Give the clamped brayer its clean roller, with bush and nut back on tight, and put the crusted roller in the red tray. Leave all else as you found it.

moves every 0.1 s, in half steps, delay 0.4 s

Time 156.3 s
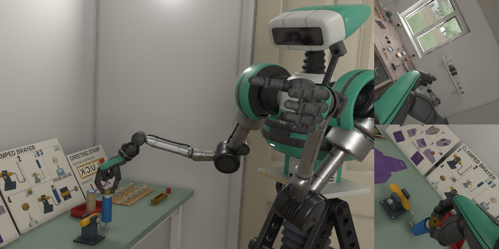C508 R435625665500600499400501506017t515531624i524564625m506562625r490541557l478541551e542589662 L537509434409484461463486592096t515512623i521394624m504394625r487393622l472396602e574586523

R496498498500608496500
R496498498500608496500
R496498498500608496500
R496498500500606498500
R496496500500598498500
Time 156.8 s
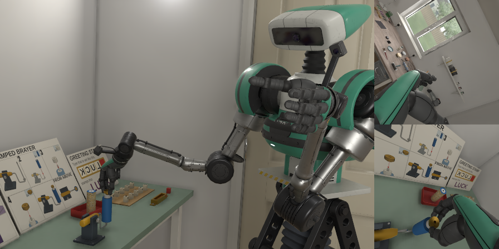C508 R436625665500600499452501588017t515531624i524563625m506562625r490543556l478541551e532592640 L537509434409484461463486592096t515512623i521394624m504394625r487393622l472396602e574586523

R494496499500586496500
R496496502500574498500t505516496
R498496500500544500500
hold
hold
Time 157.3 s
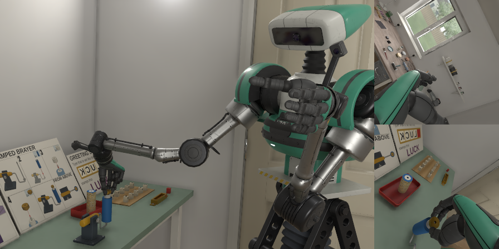C508 R436625665499600500547501588017t514530624i524563625m506562625r490543556l478541551e509576628 L537509434409484461463486592096t515512623i521394624m504394625r487393622l472396602e574586523

Rt504515495i498492497
R496498502498496500500t502507498i499496499m500497499
R496498502500490500500t499500500i501500500m500501500
R498496500500478500500t500499500i500501500
R498498500500462500500t500498500i500501500m500502500
